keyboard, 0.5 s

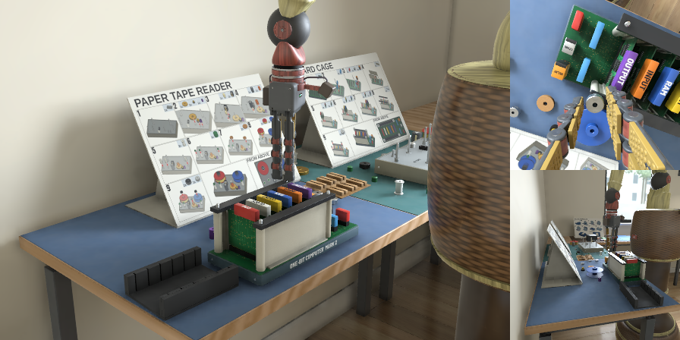R 62 391 1183, 0 100 0, -33 0 -94, 30. Base. Camera 538, 0 32 95, 100 1 0

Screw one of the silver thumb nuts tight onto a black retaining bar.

> q56
